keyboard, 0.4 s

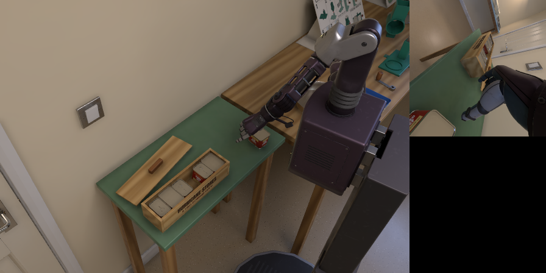R 161 1054 976, -30 89 34, -76 -1 -65, 50, tips 12 -3 105, 12 82 106, 5 36 62, -9 34 55, -18 32 50. Base. Camera 2039, 0 74 68, 100 0 0

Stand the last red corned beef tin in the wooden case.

> d48 f15 w45 e1
